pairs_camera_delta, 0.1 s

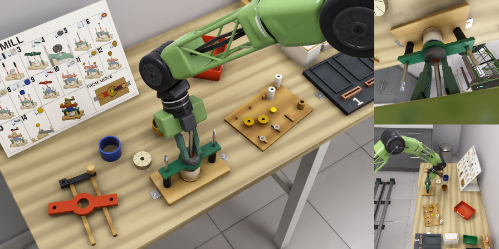R 12 77 1196, 25 85 47, 84 -43 33, 22. Base. Camera 1099, 1 -61 -79

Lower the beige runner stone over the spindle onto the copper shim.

position x=+0 y=-5 z=-7 | base forward=+0 left=+0 turn_left=+0.0
